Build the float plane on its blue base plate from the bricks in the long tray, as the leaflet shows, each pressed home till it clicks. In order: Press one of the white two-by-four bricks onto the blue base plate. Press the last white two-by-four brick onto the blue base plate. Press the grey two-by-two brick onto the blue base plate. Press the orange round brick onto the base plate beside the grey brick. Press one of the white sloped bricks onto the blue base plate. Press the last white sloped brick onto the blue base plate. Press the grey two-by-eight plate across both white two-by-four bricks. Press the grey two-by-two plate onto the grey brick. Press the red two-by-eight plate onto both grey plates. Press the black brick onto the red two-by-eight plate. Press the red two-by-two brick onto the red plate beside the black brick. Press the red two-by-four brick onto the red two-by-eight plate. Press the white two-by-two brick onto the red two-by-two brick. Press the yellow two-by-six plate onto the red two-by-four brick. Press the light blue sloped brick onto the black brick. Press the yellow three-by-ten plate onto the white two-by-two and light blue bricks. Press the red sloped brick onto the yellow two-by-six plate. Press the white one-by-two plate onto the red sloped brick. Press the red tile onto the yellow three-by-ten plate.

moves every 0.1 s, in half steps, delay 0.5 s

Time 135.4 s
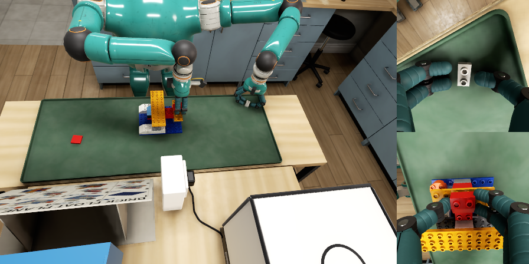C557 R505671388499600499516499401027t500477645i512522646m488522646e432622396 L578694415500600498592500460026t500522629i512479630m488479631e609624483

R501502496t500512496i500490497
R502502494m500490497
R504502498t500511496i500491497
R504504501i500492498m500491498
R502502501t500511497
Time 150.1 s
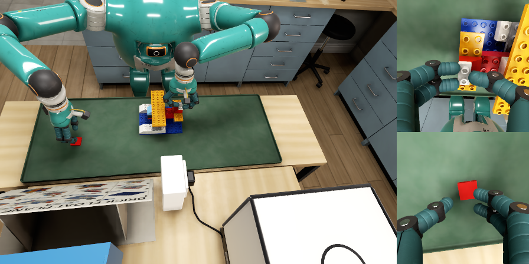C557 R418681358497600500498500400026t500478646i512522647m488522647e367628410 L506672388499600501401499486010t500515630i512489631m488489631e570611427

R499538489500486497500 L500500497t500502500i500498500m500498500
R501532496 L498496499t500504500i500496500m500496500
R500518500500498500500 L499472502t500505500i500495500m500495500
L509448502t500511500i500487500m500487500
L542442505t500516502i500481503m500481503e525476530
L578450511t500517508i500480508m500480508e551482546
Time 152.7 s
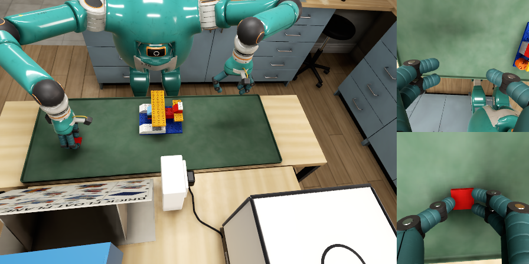C557 R418688356498600499508499400018t500483645i512518646m488518647e367631410 L548653394500600500401500486059t500539637i512463638m488463639e594609452

Ri500493498m500494498
R499502502t500507497
Rt500508497i500492498m500493498
hold
Rt500510496i500491497m500492497
hold
Rt500511495i500489496m500490496
hold
Rt500513494i500488496m500489496
R502498501
R506484502500498500500t500515493i500487495m500488495
R516468505
R543460517t500516493i500486495m500487495
R570460528501500498500t500517492i500485494m500486495
R591458534e543478475
R600458539t500519491i500484494m500485494e553474473
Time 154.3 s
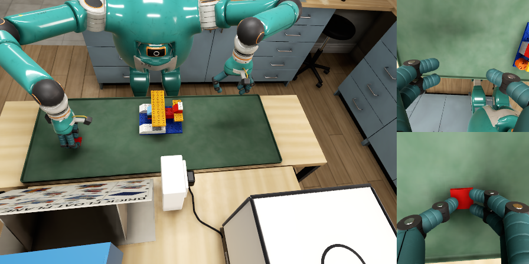C557 R418688356498600499508499400014t500485645i512516646m488516646e367631410 L548653394500600500401500486059t500539637i512463638m488463639e594609452

R604456543500498500500
R604456543503498500500t500520490i500482493m500484493
R604454543501498498500
R603458541t500522489i500481492m500482493
R604462543501498498500e582472481
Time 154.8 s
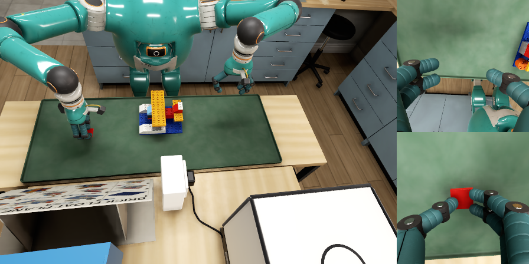C557 R434677362499600499509499400014t500485645i512516646m488516646e376626405 L548653394500600500401500486059t500539637i512463638m488463639e594609452

R605470541t500523488i500480491m500481492e587474485
R601482540e583480490
R592496538t500525487i500479491m500480491
R574502529 L500500500
R555506521501498498500t500526485i500478490m500479490
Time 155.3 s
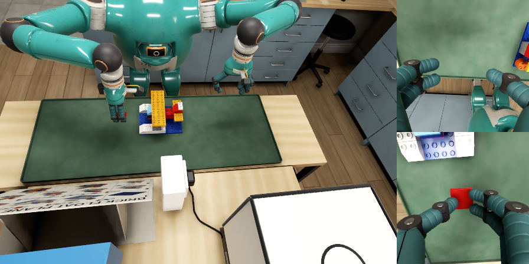C557 R462665374499600499510499401014t500485645i512516646m488516646e396620398 L548653394500600500401500486059t500539637i512463638m488463639e594609452

R530504511
R509502505t500527484i500477489m500478489
hold
hold
R500510503497498497500
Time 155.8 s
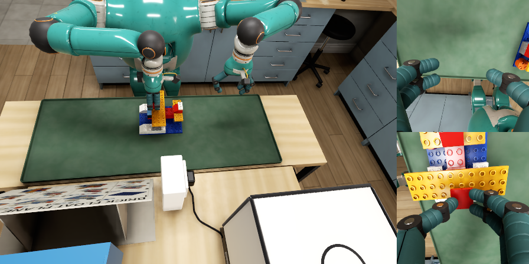C557 R486662384499600500511500401014t500485645i512516647m488516646e415617396 L548653394500600500401500486059t500539637i512463638m488463639e594609452

R498518506494498498500t500528484i500476489m500477489
R496514505
hold
hold
hold
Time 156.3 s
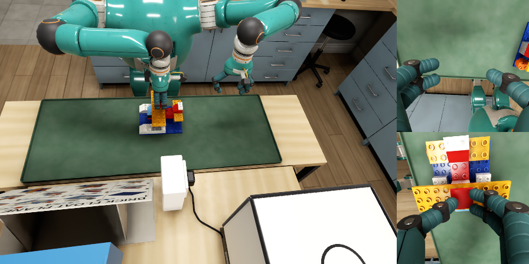C557 R488663385500600500512500401014t500485644i512516647m488516646e415618396 L548653394500600500401500486059t500539637i512463638m488463639e594609452

R503504500502500501500
R504508501
R502508501
R497504503
R496504499
hold
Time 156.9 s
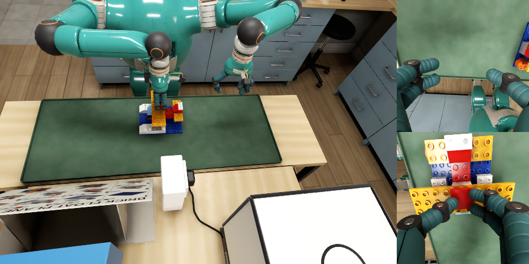C557 R488665385501600498513498401014t500485644i512516647m488516646e415618395 L548653394500600500401500486059t500539637i512463638m488463639e594609452

R498504496
R501504496
hold
R503504500
hold
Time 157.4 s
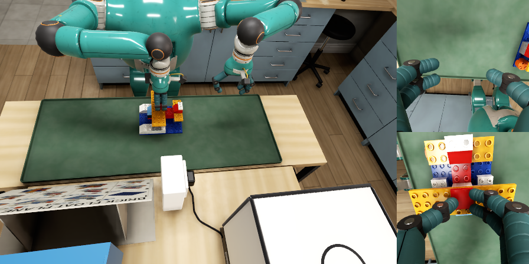C557 R488666385500600498513498401014t500485644i512516647m488516646e415619395 L548653394500600500401500486059t500539637i512463638m488463639e594609452

R500504500
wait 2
R500502500t500525486i500479490m500480490
R500500500t500513494i500488495m500489495
Rt500499499i500500499m500500499
R501496498t500494501i500504500m500504500
R501488496t500493501
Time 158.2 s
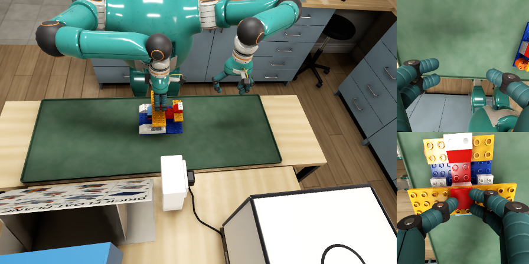C557 R488666385500600498513498401014t500485644i512516646m488516646e415619395 L548653394500600500401500486059t500539637i512463638m488463639e594609452

R502480488496500499500m500504501
R502488481486500499500t500498501
R503500477477500497500
R503514484483500499500
R501520493493500499500
R500526500
R501532498
R500528497
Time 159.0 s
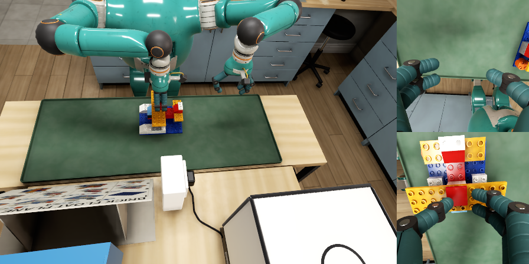C557 R489664382501600491513491401024t500478646i512520646m488520647e414617396 L548653394500600500401500486059t500539637i512463638m488463639e594609452

R501524496
R501510493t500495502
R501498493t500494503
R501496496
Rt500496502
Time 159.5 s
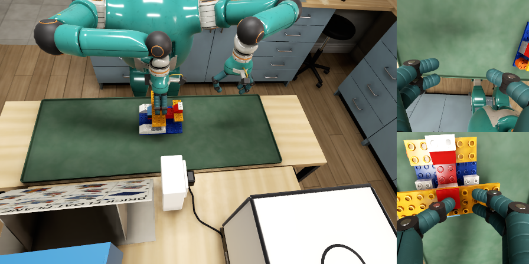C557 R489666381502599486513486402021t500482644i512520646m488520647e414618396 L548653395500600500401500486059t500539637i512463638m488463639e594609452

hold
Rt500498501
R498500499t500494500i500504500m500504500
R484484497503500500500t500484500i500513500m500512500e486490504
R464468494504500501500t500474499i500520500m500520500e471484507
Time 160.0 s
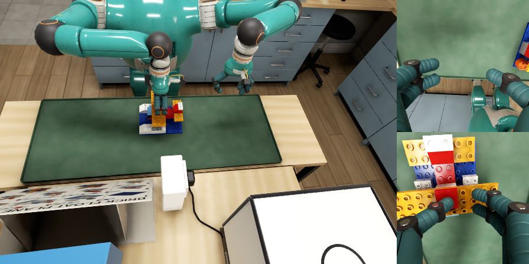C557 R489666380502599486512486402025t500478646i512520646m488520647e414618396 L548653394500600500401500486059t500539637i512463638m488463639e594609452

R432462489507500501500t500482499i500519500m500518500e443486511
R402466485507500501500t500492499m500512500e419492515
R384470481509500502500t500500499e404498520
R380470480509500502500e407500526
R386470483509500502500t500501500e415502529
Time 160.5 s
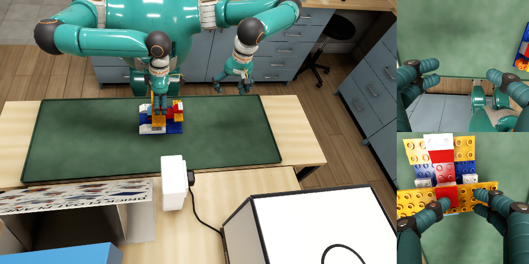C557 R487664380502599487513487402043t500467646i512527647m488527647e411616396 L548653394500600500401500486059t500539637i512463638m488463639e594609452

R394474484509500502500e428502529
R416478486509500502500e446500526
R436484490
R467492494504500501500
R490496497
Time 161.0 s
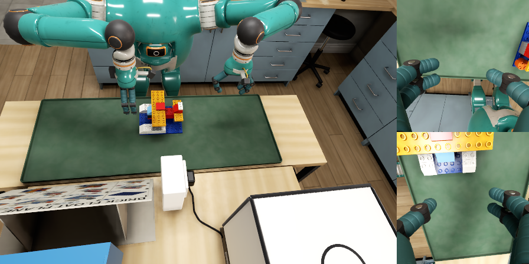C557 R459655376501600494513494401070t500456645i512543647m488542647e388615402 L548653394500600500401500486059t500539637i512463638m488463639e594609452

hold
hold
hold
hold
hold
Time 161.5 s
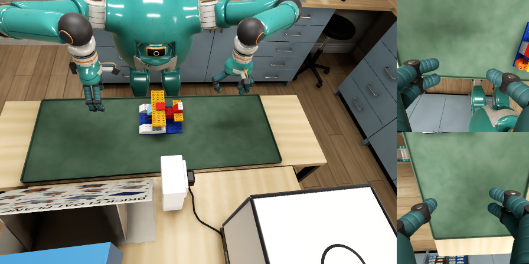C557 R442650373501600500513500401070t500456645i512543647m488542647e379616406 L548653394500600500401500486059t500539637i512463638m488463639e594609452

hold
hold
hold
hold
hold
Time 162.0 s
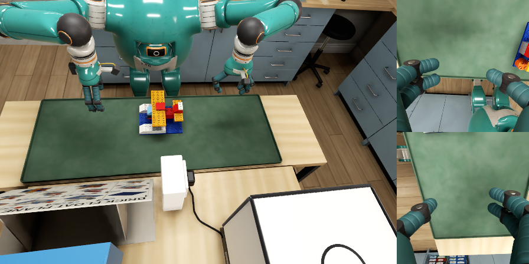C557 R442650373500600500513500401070t500456645i512543647m488542647e379615406 L548653394500600500401500486059t500539637i512463638m488463639e594609452

hold
hold
hold
hold
hold
